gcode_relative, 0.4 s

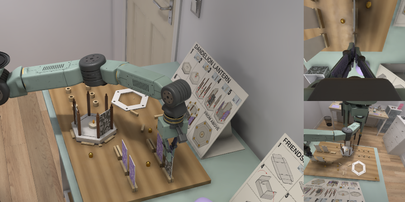R 582 -553 128, 0 0 -100, 95 -30 0, 1. Base. Camera -122 -1272 1054, 53 62 -58, 78 -62 5

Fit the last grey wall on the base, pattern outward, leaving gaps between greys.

G91 G1 X-0.2 Y0.7 Z22.6 A0.0 B0.0 C0.0 S0.0
